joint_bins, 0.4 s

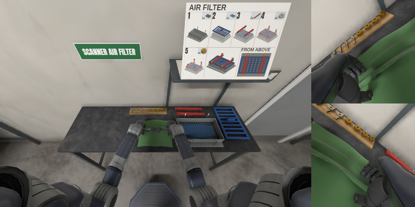R joints -41 10 31 72 -13 -44 16, 512 -99 19, 0 4 -100, 100 0 0, 45, tips 15 17 124, 21 77 125, 4 77 125, -13 78 121, -28 79 109. L joints -20 10 4 71 -12 -45 22, 515 95 19, 1 -4 -100, -100 0 -1, 45, tips 15 -17 124, 21 -77 126, 4 -76 125, -13 -77 122, -27 -80 110. Torso joints 791. Base. Head 0 49. Camera 112 0 789, 66 0 -75, 0 -100 0

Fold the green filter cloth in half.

128 127 128 125 126 137 131 120 128 128 128 128 128 128 128 128 128 128 128 128 128 128 128 128 127 128 124 125 136 131 119 128 128 128 128 128 128 128 128 128 128 128 128 128 128 128 128 128 128 128 128 128
